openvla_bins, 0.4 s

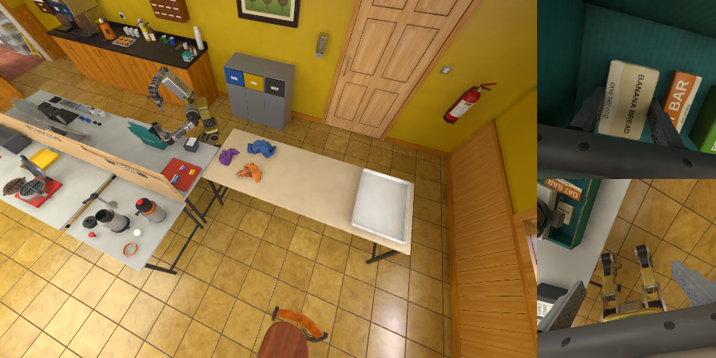R -1111 -749 2123, 1 51 86, -28 -82 49, 110. L -1178 -427 2254, -4 61 79, -92 -32 20, 53. Base. Camera 1733, -1 -51 -86

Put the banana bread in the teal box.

128 128 128 128 128 128 255 128 130 132 128 130 128 149 128 128 128
